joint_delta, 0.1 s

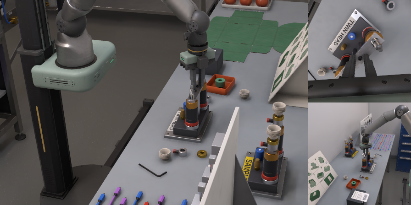R joints 19 34 8 97 -6 50 -143, 564 -128 166, 0 0 -100, 72 69 -1, 19. Torso joints 528. Base. Camera 940 -1644 999, -29 82 -50, 95 31 -4

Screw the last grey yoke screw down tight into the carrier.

R509501511499497500466486 B500500500
